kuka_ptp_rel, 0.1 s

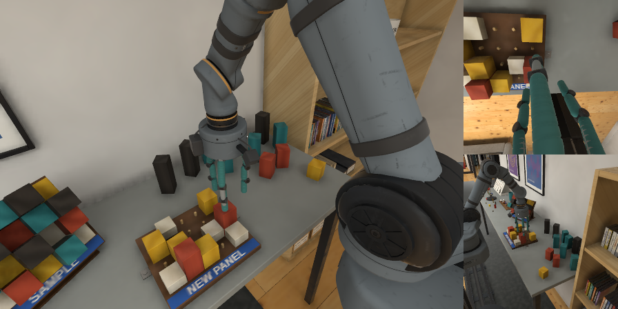R joints -67 67 27 116 -11 42 -53, 452 143 129, 1 0 -100, 67 -75 0, 72. Torso joints 832. Base. Camera 89 398 557, 65 -49 -57, -63 -77 -5

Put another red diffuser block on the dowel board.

PTP_REL {A1 2.60, A2 0.16, A3 -0.03, A4 -0.92, A5 -0.31, A6 1.04, A7 -2.33}
